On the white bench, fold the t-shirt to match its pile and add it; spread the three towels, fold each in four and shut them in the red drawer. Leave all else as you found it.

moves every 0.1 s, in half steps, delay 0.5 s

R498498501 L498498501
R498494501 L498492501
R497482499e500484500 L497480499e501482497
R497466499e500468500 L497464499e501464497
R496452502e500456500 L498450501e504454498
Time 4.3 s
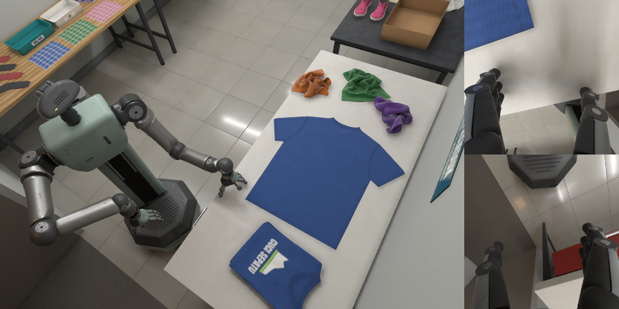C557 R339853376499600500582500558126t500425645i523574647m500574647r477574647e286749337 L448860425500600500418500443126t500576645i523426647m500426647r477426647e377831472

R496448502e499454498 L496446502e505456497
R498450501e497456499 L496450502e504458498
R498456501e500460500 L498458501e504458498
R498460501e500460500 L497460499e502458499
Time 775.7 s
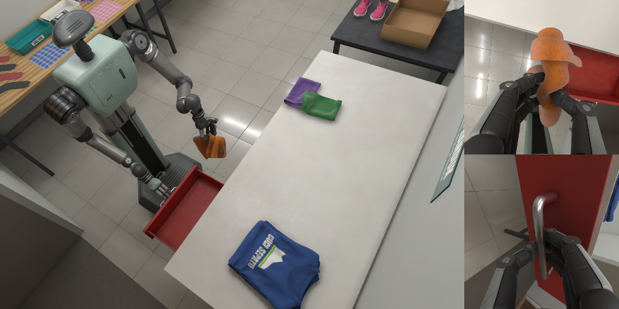C557 R351890430566555448546416470000t500495643i523497644m500506648r477500645e252798491 L426817482517597482455491411011t500519644i523498645m500490646r477498646e387798562

R478498510
R478498510
R479498509
R479498509
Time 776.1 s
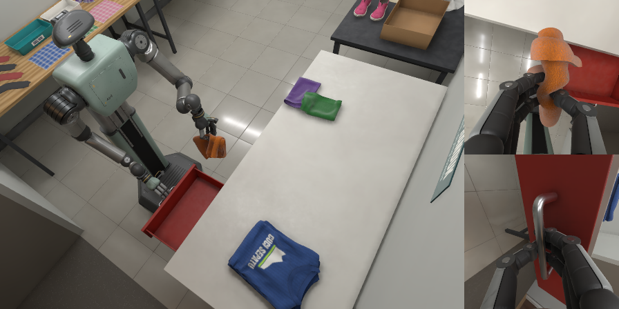C557 R348890431566555448546416470000t500495643i523497644m500506648r477500645e250797492 L426817482517597482455491411011t500519644i523498645m500490646r477498646e387798562

R479498509
R478498510
R478498510
R478498510
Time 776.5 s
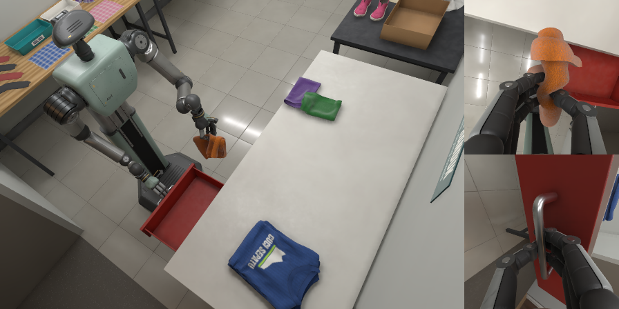C557 R346890433566555448546416470000t500495643i523497644m500506648r477500645e249796492 L426817482517597482455491411011t500519644i523498645m500490646r477498646e387798562

R479496509
R479496509
R479498509
R478498510
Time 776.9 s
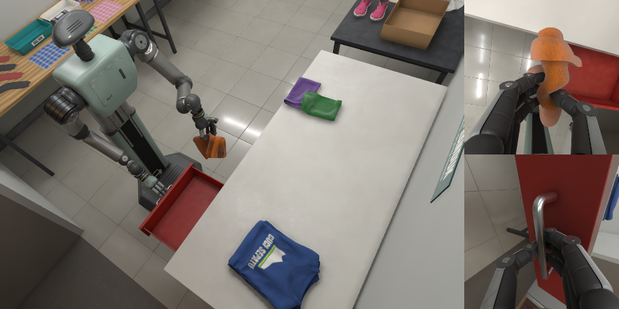C557 R344890434566555448546416470000t500495643i523497644m500506648r477500645e247795493 L426817482517597482455491411011t500519644i523498645m500490646r477498646e387798562

R478498510
R478498510500500500500
R479498509
R479498509
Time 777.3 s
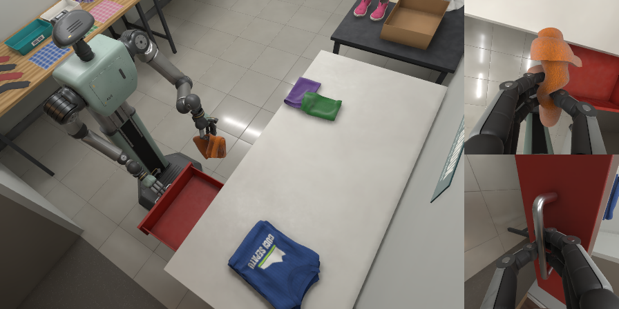C557 R342890436566555448546416470000t500495643i523497644m500506648r477500645e246794494 L426817482517597482455491411011t500519644i523498645m500490646r477498646e387799562

R478498510
R478498510
R478498510
R478498510
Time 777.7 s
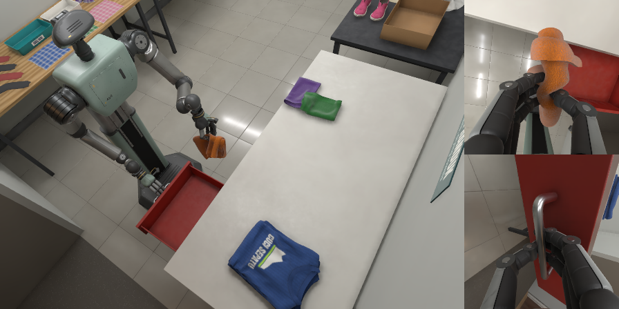C557 R340890437566554448546416470000t500495643i523497644m500506648r477500645e245793495 L426817482517597482455491411011t500519644i523498645m500490646r477498646e387798562

R478498510
R479498509
R479498509
R478498510
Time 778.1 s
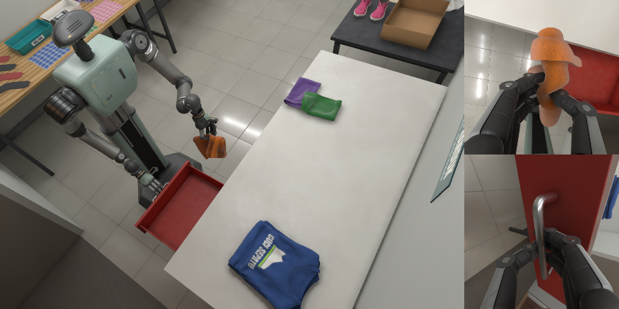C557 R338890439566554448546416471000t500495643i523497644m500506648r477500645e243792495 L426817482517597482455491411011t500519644i523498645m500490646r477498646e387799562

R478498510
R478498510
R478498510
R478498510
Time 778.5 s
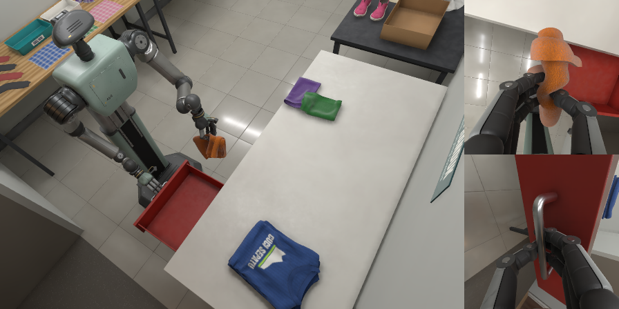C557 R336890440566554448546416470000t500495643i523497644m500506648r477500645e242791496 L426817482517597482455491411011t500519644i523498645m500490646r477498646e387799562

R479498509
R479498509
R478498510
R478498510
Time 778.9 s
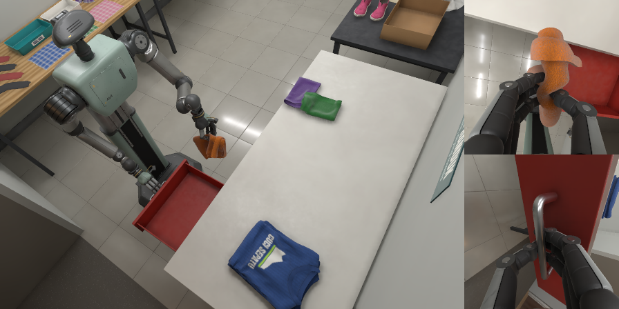C557 R334890442566554448546416471000t500495643i523497644m500506648r477500645e241790497 L426817482517597482455491411011t500519644i523498645m500490646r477498646e387799562

R478498510
R478498510
R478498510
R478498510
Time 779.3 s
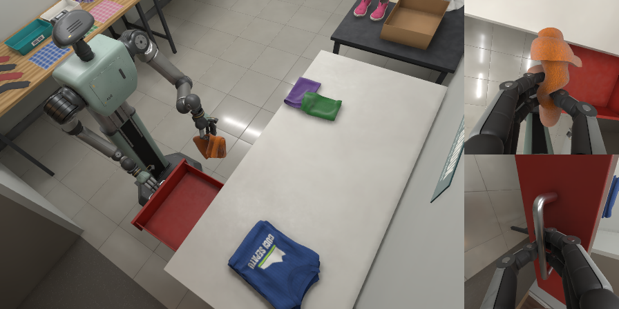C557 R332890443566554448546416470000t500495643i523497644m500506648r477500645e240789497 L426817482517597482455491411011t500519644i523498645m500490646r477498646e387799562

R478498510
R478498510
R478498510
R478498510
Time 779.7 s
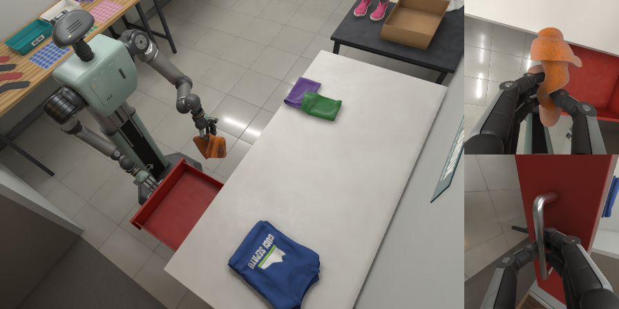C557 R330890444566554448546416471000t500495643i523497644m500506648r477500645e239788498 L426817482517597482455491411011t500519644i523498645m500490646r477498646e387799562

R478498510
R478498510
R478498510i500494497
R473498513i500492496
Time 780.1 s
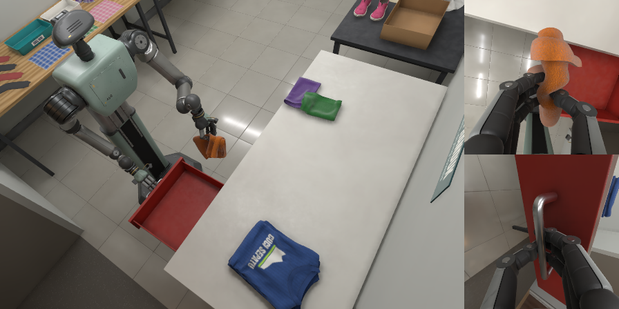C557 R327890446566554448546416471000t500495643i523497644m500506648r477500645e238787499 L426817482517597482455491411011t500519644i523498645m500490646r477498646e387799562

R469498516
R498498501500500500500
R497498499
R494496502i500493496m500483492r500490495
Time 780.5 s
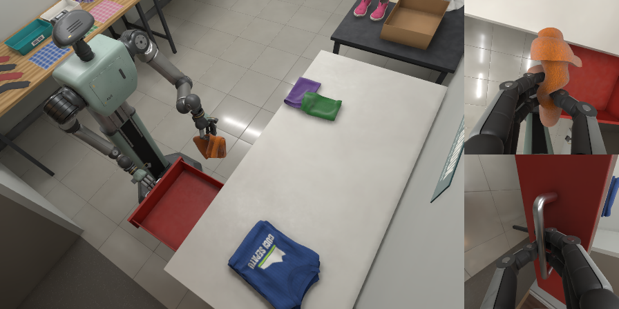C557 R326890446566554448546416471000t500495643i523498645m500506648r477501646e237787499 L426817481517597482455491411011t500519644i523498645m500490646r477498646e387799562

Rr500492496
hold
hold
Ri500496497
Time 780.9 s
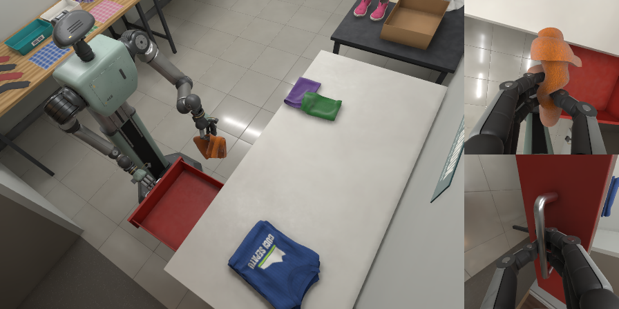C557 R327890446567554448546416471000t500495643i523495644m500507648r477498645e238787499 L425817482517597482455491411011t500519644i523498645m500490646r477498646e387798562

hold
hold
hold
Ri500496498
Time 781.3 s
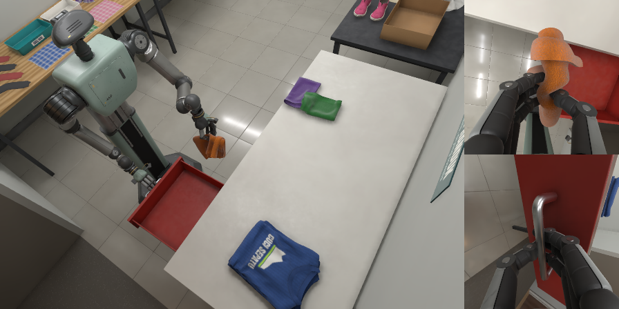C557 R327890446567554448546416471000t500495643i523495644m500507648r477498645e238787499 L426817482517597482455491411011t500519644i523498645m500490646r477498646e387799562

hold
hold
hold
hold
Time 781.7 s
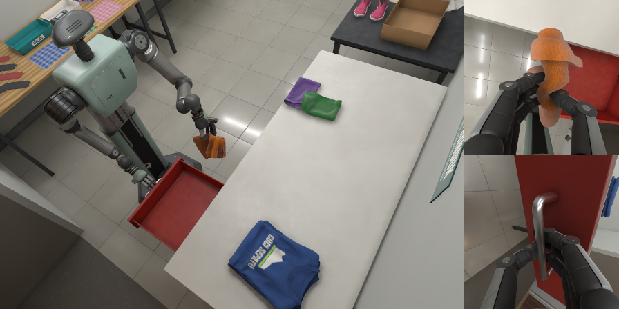C557 R327890446567554448546416471000t500495643i523495643m500507648r477498645e238787499 L425817482517597482455491411011t500519644i523498645m500490646r477498646e387799562

hold
hold
hold
hold
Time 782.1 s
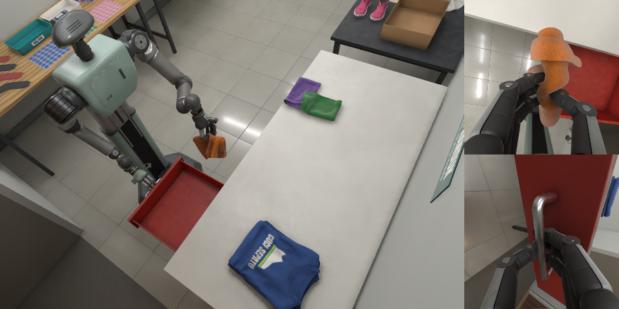C557 R327890446567554448546416471000t500495643i523495643m500507648r477498645e238787499 L426817482517597482455491411011t500519644i523498645m500490646r477498646e387799562

hold
hold
hold
hold
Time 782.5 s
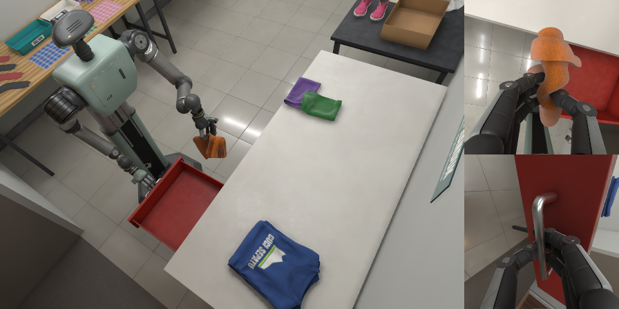C557 R327890446567554448546416471000t500495643i523495643m500507648r477498645e238787499 L426817482517597482455491411011t500519644i523498645m500490646r477498646e387799562

R498498501
hold
R497498502
hold
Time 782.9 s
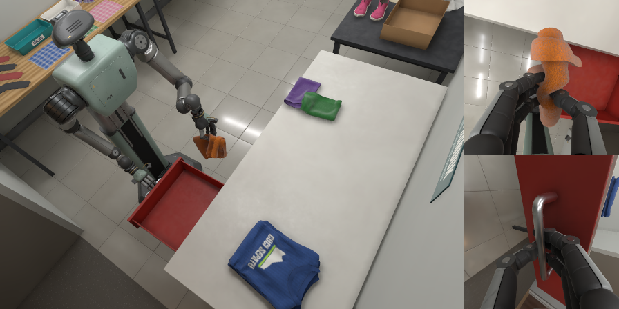C557 R327890446567554448546416471000t500495643i523496643m500507648r477498645e238787499 L426817482517597482455491411011t500519644i523498645m500490646r477498646e387799562

R498498501
hold
R498498501
Rt500518489i500498499m500484492
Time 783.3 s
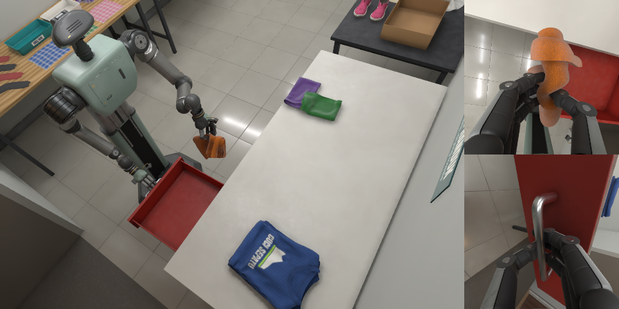C557 R327890446567554448546416471000t500495643i523494643m500507648r477497644e238787499 L425817482517597482455491411011t500519644i523498645m500490646r477498646e387799562

Rt500516489m500485493r500495497
Rt500507496i500499500m500494498r500498499
Rt500497500i500501500m500502501r500501500
Rt500496500m500503501
Ri500501500m500503500r500501500
Ri500502500r500501500
Rt500498500i500502500r500502500
Rt500495500i500508500m500505499r500507500
Rt500490501i500516502m500507499r500512500
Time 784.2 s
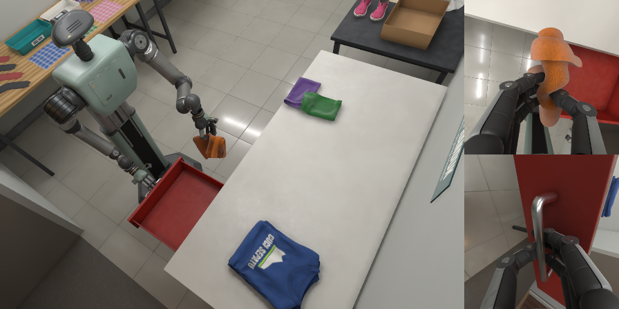C557 R327890446567554448546416471000t500493643i523494643m500509649r477497644e238788498 L425817482517597482455491411011t500519644i523498645m500490646r477498646e387799562

Rt500487502i500520504m500509499r500517502
Rt500485502i500518503m500510499r500518502
Rt500487501i500515502m500509499r500516502
Rt500493501i500510501m500505500r500510501
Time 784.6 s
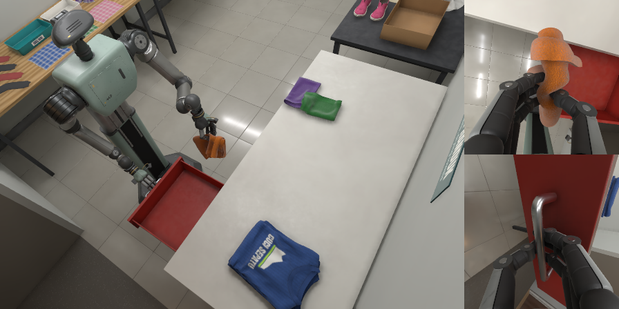C557 R327890446566554448546416471005t500490643i523499643m500512648r477501644e238787499 L425817482517597482455491411011t500519644i523498645m500490646r477498646e387799562

hold
Rt500500501
Rt500501500
hold
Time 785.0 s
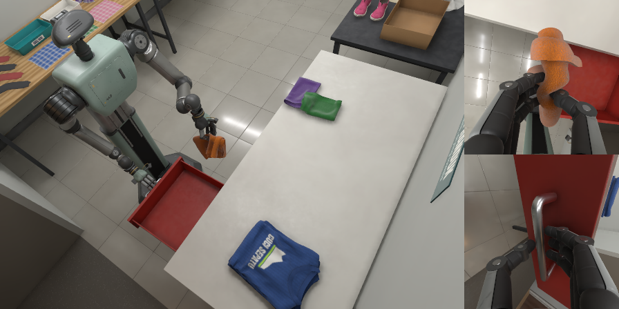C557 R327890446566554448546416471030t500475644i523519646m500523647r477520646e238787499 L425817482517597482455491411011t500519644i523498645m500490646r477498646e387799562

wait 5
R482492509
R466486521
R463480524
R470478520500500500500
R482474512501498502500
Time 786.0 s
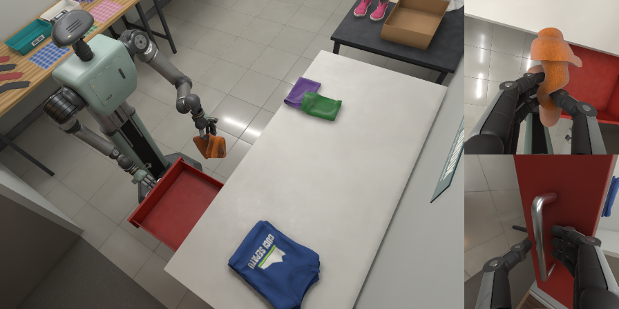C557 R327890446566554448546416471032t500475645i523523647m500524647r477523646e238787499 L425817482517597482455491411011t500519644i523498645m500490646r477498646e387799562

R491468504504496502500
R497460499504494502500
R496450498505492504500
R498442497505492504500
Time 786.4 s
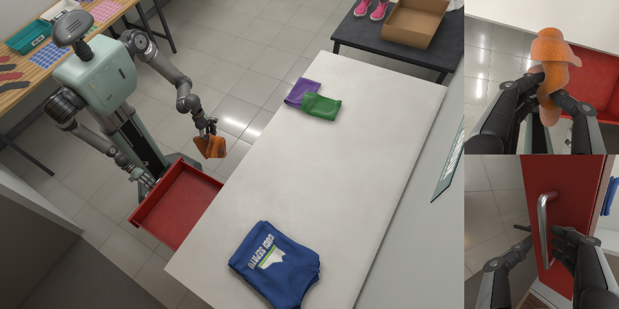C557 R321887450566554449546416470032t500475645i523523647m500524647r477523646e233782501 L425817482517597482455491411011t500519644i523498645m500490646r477498646e387799562

R497440495507490503500
R497440495508490504500
R497440492508490504500
R507442488508490504500
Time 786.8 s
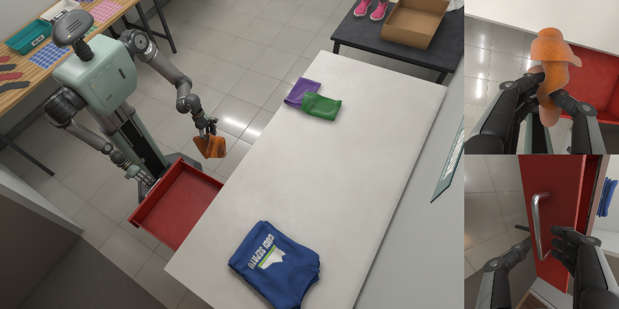C557 R319878451567558453549418470032t500475645i523523647m500524647r477523646e226776501 L425817482517597482455491411011t500519644i523498645m500490646r477498646e387799562

R515444483507488507500
R525448476508488509500
R532450469510490508500
R540450463509490506500
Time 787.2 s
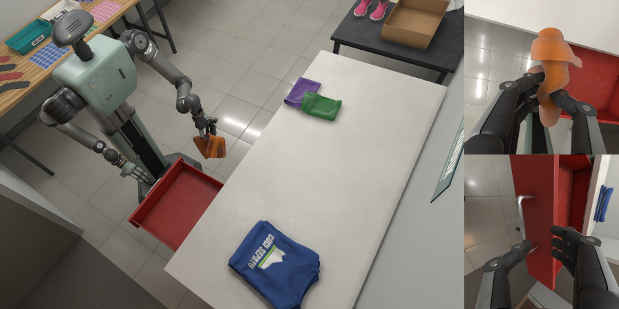C557 R319867450568562460554422469032t500475645i523523647m500524647r477523646e218769498 L425817482517597482455491411011t500519644i523498645m500490646r477498646e387799562

R547452462509488506500
R545458460510488508500
R545462463510490508500
R543464464508492509500
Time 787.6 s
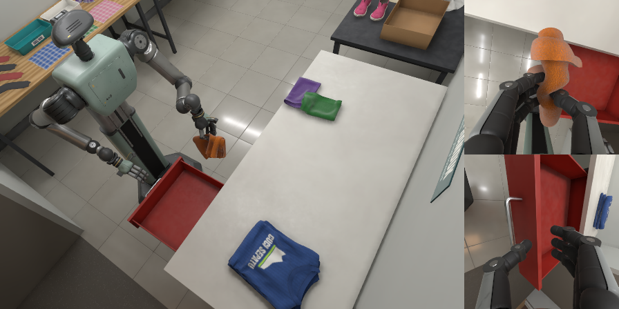C557 R324854445567569471561428468032t500475645i523523647m500524647r477523646e213767490 L425817482517597482455491411011t500519644i523498645m500490646r477498646e387799562

R542464465507492510500
R541466468507492510500
R539468469507494507500
R539474469507496507500
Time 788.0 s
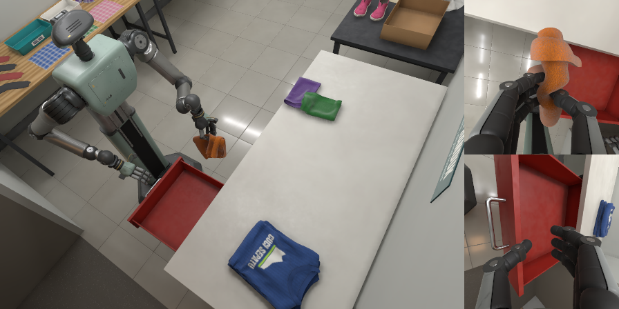C557 R333846437565574481567433469032t500475645i523523647m500524647r477523646e214775472 L425817482517597482455491411011t500519644i523498645m500490646r477498646e387799562

R539476469507496507500
R538478470507494507500
R536478471507494510500
R534480472507496510500
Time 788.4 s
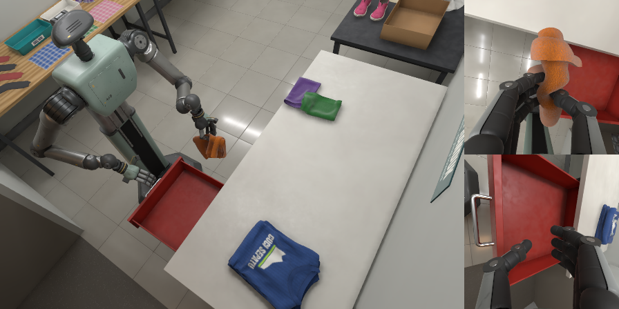C557 R342839430560579488574439470032t500475645i523523647m500524647r477523646e222782449 L425817481517597482455491411011t500519644i523498645m500490646r477498646e387799562

R532484476507496507500
R530486477506496506500
R527486479504496507500e557490448
R527488482503496505500e547480444
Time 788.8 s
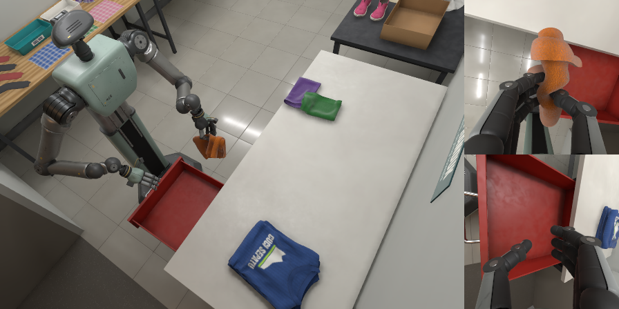C557 R352833422555583495579446470032t500475645i523523647m500524647r477523646e236784425 L425817481517597482455491411011t500519644i523498645m500490646r477498646e387798562

R523492484503498505500e539476450
R513496491e523484470
hold
hold
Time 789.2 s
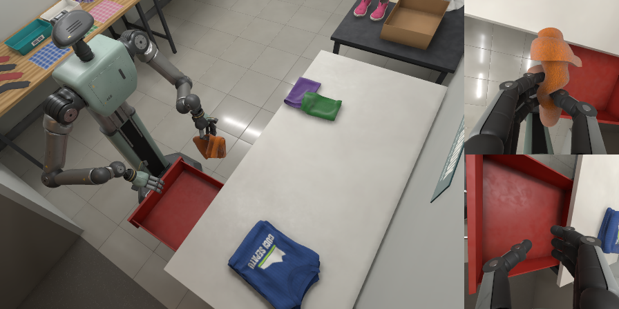C557 R358830416551586499582451470032t500475645i523523647m500524647r477523646e249783413 L425817481517597482455491411011t500519644i523498645m500490646r477498646e387798562

hold
hold
hold
hold
